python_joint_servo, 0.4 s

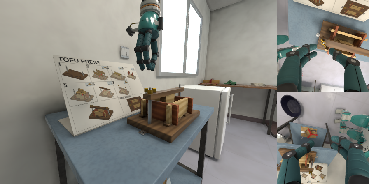R joints 109 86 -69 122 -64 80 62, 405 -187 179, -3 25 -97, -100 1 3, 44, tips 0 -31 145, 12 30 146, -12 30 146. L joints 130 65 -90 93 -67 91 50, 519 172 223, 0 0 -100, 100 -7 0, 31, tips 0 24 146, 12 -23 147, -12 -23 146. Torso joints 419. Base. Head 27 9. Camera 184 42 189, 88 45 -15, 45 -89 0
right.servo_j([1.900, 1.503, -1.209, 2.133, -1.122, 1.395, 1.084])
right.gripper.move(0.044)
right.move_thumb(0.000, -0.031, 0.145)
right.move_index(0.012, 0.030, 0.146)
right.move_middle(-0.012, 0.030, 0.146)
left.servo_j([2.271, 1.133, -1.563, 1.616, -1.168, 1.586, 0.874])
left.gripper.move(0.031)
left.move_thumb(0.000, 0.024, 0.146)
left.move_index(0.012, -0.023, 0.147)
left.move_middle(-0.012, -0.023, 0.146)
torso.move(0.419)
base.move(0.000, 0.000, 0.000)
head.move(0.467, 0.150)

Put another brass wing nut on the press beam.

right.servo_j([1.896, 1.509, -1.210, 2.132, -1.121, 1.393, 1.076])
right.move_index(0.012, 0.029, 0.146)
left.servo_j([2.272, 1.125, -1.564, 1.612, -1.168, 1.587, 0.878])
left.gripper.move(0.030)
left.move_index(0.012, -0.024, 0.147)
left.move_middle(-0.012, -0.024, 0.147)
base.move(0.004, -0.013, -0.006)
